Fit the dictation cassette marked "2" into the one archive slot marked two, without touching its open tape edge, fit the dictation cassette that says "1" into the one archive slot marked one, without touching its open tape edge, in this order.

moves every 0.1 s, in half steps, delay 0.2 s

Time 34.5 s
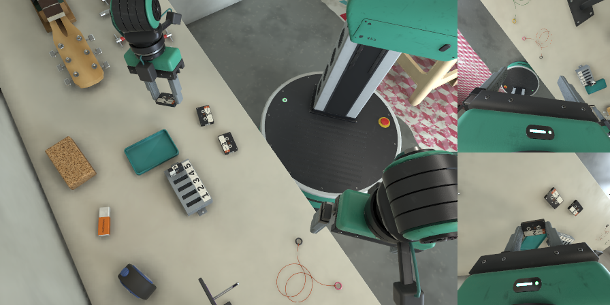C567 R469683359516595472592475470049e463592459 L551639273500600500403500524110e641603291

R529492474484466497500
R529492474485466499500
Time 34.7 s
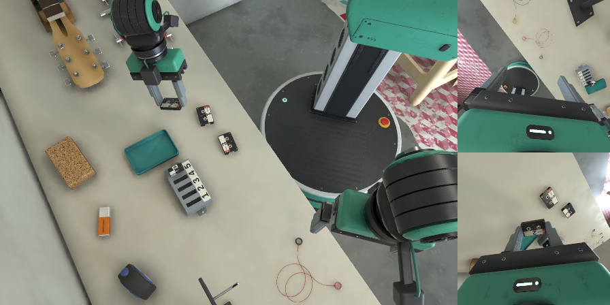C567 R473682355522592468596473488049e462595459 L551639273500600500403500524110e641603291

R529492474485466499500
R528490474485466499500 L500500506501500502460
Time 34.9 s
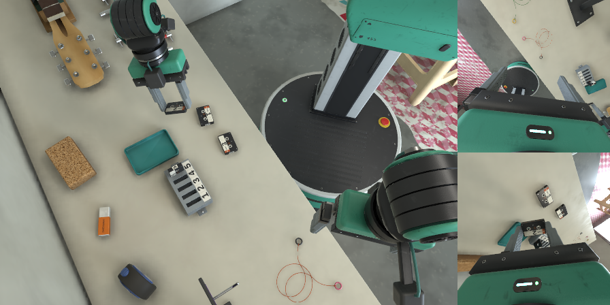C567 R476681352527590466596472502049e461598458 L551639273500600500403500524110e641603291

R528490474484466497500 L484510528501500510460
R528492476484466497500 L464522553502498520460
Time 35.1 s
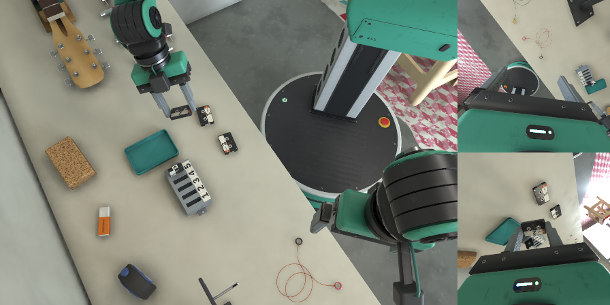C567 R478681349532588465595472516049e459601457 L551639273500600500403500524110e641602291

R530492476483464499500 L455528565504498526460
R528492476483464499500 L455526565506498525464
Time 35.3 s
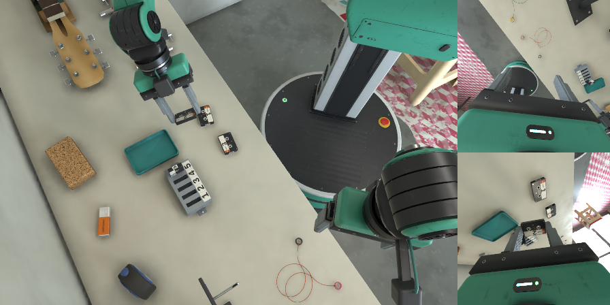C567 R481680346537586464591472530049e457604455 L550640275497600500403497524081e641604290

R528490476485466499500 L456528566506498525500
R528492476484466497500 L454526567506498525500
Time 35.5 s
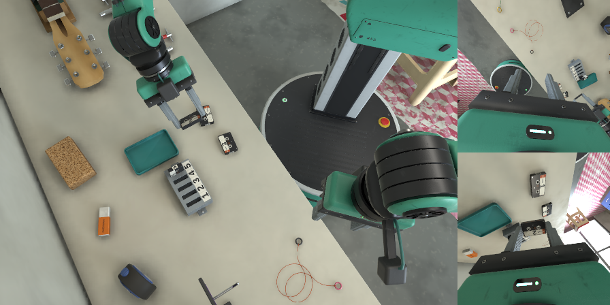C567 R483679344542584464588473540049e456607453 L546643280490600501403490523052e642607289

R528492476484466497500 L454526565506500525500
R528490476485466499500 L454526565506500525500
